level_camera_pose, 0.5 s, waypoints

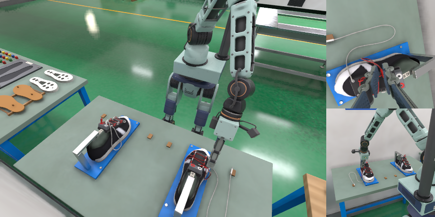R 188 551 280, -20 90 -40, -41 -45 -80, 12. Base. Camera 698, 1 71 71, 100 -2 0
R547638320480590460459455420012 B500500500

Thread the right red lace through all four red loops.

R546642318480589460459455420012
